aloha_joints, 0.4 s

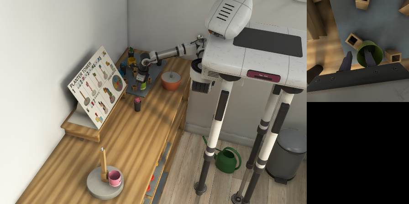R joints 87 91 -104 113 -98 69 28, 651 -233 821, 14 0 -99, -1 -100 -1, 36. Torso joints 652. Base. Camera 129 1384 2164, 19 -73 -66, -96 -29 4
[1.523, 1.588, -1.821, 1.978, -1.718, 1.209, 0.488, 0.32, 0.652, 0.000, 0.000, 0.000]

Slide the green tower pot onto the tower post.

[1.523, 1.587, -1.820, 1.977, -1.717, 1.209, 0.486, 0.00, 0.652, 0.000, 0.000, 0.000]
